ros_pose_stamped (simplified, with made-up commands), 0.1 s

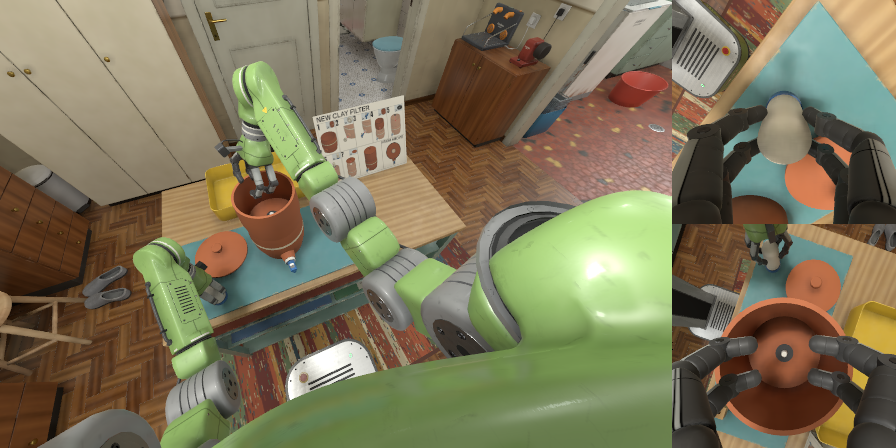R 581 24 333, -13 34 -93, 93 36 0, 45, tips 19 -31 131, 18 30 130, -18 31 131, -18 -31 131. L 451 260 79, 0 0 -100, 75 66 0, 34, tips 18 25 146, 18 -24 146, -18 -25 146, -18 26 146. Base. Camera 99 -25 819, 50 -20 -84, -38 -93 0
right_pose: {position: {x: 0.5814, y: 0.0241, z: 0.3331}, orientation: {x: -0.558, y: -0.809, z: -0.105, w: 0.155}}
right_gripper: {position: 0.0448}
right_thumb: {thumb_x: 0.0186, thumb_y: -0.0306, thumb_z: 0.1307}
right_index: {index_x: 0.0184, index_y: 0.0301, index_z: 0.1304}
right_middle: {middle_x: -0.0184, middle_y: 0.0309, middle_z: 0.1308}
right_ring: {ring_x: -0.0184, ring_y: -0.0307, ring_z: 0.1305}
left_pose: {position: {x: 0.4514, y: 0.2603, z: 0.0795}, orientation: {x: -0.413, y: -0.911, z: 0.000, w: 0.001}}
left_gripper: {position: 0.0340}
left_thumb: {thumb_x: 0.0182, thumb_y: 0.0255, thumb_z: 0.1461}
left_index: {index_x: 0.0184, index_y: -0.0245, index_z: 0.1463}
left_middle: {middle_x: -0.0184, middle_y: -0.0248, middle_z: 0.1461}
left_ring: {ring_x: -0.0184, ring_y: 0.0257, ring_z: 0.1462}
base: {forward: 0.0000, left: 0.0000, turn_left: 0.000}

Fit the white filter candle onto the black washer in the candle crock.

right_pose: {position: {x: 0.5814, y: 0.0238, z: 0.3331}, orientation: {x: -0.557, y: -0.809, z: -0.106, w: 0.155}}
right_thumb: {thumb_x: 0.0186, thumb_y: -0.0306, thumb_z: 0.1308}
right_index: {index_x: 0.0184, index_y: 0.0304, index_z: 0.1304}
right_middle: {middle_x: -0.0184, middle_y: 0.0317, middle_z: 0.1308}
right_ring: {ring_x: -0.0184, ring_y: -0.0304, ring_z: 0.1304}
left_pose: {position: {x: 0.4512, y: 0.2603, z: 0.0805}, orientation: {x: -0.413, y: -0.911, z: 0.000, w: 0.001}}
left_gripper: {position: 0.0191}
left_thumb: {thumb_x: 0.0182, thumb_y: 0.0215, thumb_z: 0.1453}
left_index: {index_x: 0.0184, index_y: -0.0191, index_z: 0.1450}
left_middle: {middle_x: -0.0184, middle_y: -0.0188, middle_z: 0.1446}
left_ring: {ring_x: -0.0184, ring_y: 0.0186, ring_z: 0.1449}
base: {forward: 0.0000, left: -0.0001, turn_left: 0.000}
